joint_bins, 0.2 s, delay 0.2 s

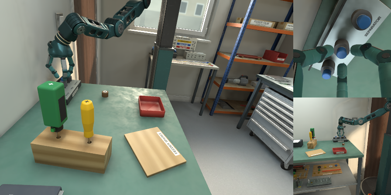R joints -60 54 47 -34 -79 -120, 433 486 94, 0 1 -100, -100 0 0, 33, tips 0 -25 152, 22 12 152, -21 12 152. Torso joints 690. Base. Camera 150 1226 393, -14 -88 -45, -99 9 13

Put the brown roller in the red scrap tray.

114 113 162 123 105 128 131 128 126 128 129 129 128 127 129 128 128 128 128 128
